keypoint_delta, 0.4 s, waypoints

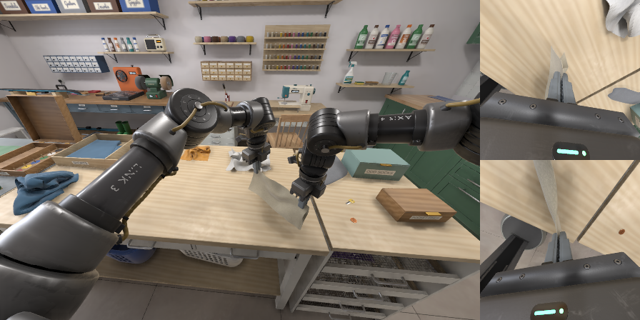R 213 432 362, 5 100 3, 80 -6 60, 2. L 74 432 547, 9 99 6, 80 -11 60, 2. Base. Camera 1451, 0 57 82, 100 0 0

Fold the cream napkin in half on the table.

R483498469511500506508500492 L528500498520497492523499506 B500500500
